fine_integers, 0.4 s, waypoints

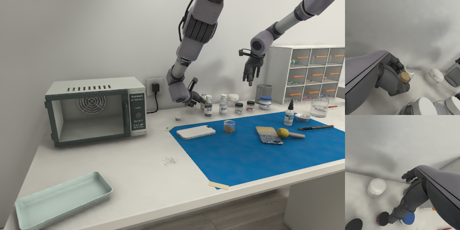R 615 94 138, 0 0 -100, 100 0 0, 96, tips 15 -12 123, 26 105 124, 5 106 125, -16 106 122, -40 102 103. L 536 315 48, 40 -77 -50, -89 -46 1, 28, tips 15 -25 124, 22 -68 125, 5 -69 125, -11 -40 60, -27 -38 54. Base. Camera -568 332 373, 93 12 -34, 12 -99 0
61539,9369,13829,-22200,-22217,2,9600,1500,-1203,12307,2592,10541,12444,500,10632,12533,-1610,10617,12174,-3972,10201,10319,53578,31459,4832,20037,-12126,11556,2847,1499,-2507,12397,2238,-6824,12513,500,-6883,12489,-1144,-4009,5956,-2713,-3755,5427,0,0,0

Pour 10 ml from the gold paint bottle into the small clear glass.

61608,9387,13880,-22199,-22217,2,9600,1499,-1201,12307,2592,10539,12445,500,10631,12533,-1610,10615,12175,-3972,10200,10320,53578,31459,8832,20032,-12124,11559,1382,1605,-3836,12060,2144,-6095,12331,500,-6273,12301,-1156,-4194,5572,-2732,-3936,5109,16,-24,-1
